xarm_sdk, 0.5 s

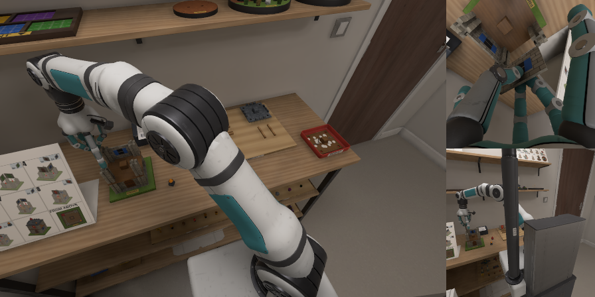R 555 429 226, 0 9 -100, -3 100 9, 2, tips 0 -7 146, 90 -29 145, 6 8 147, -6 8 147, -89 -29 145. Base. Head -18 49. Camera 16 166 716, 62 -20 -76, -30 -95 0
arm.set_servo_cartesian([554.8, 428.9, 225.8, 174.7, 0.2, -178.2])
arm.set_gripper_position(13)
arm.move_thumb(0.0, -7.4, 146.4)
arm.move_index(89.5, -28.7, 145.2)
arm.move_middle(6.1, 7.8, 146.6)
arm.move_ring(-6.5, 8.1, 146.7)
arm.move_little(-89.2, -29.0, 144.9)
base.move(0.0, 0.0, 0.0)
head.move(-17.7, 49.4)

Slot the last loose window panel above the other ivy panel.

arm.set_servo_cartesian([554.8, 429.4, 217.1, 174.7, 0.2, -178.3])
arm.set_gripper_position(0)
arm.move_thumb(0.0, 3.5, 139.6)
arm.move_index(89.2, -28.5, 145.4)
arm.move_middle(-0.3, -0.5, 140.8)
arm.move_ring(0.1, 0.5, 141.4)
arm.move_little(-89.2, -29.1, 144.9)
base.move(-0.2, -0.2, 0.0)
head.move(-17.5, 49.3)
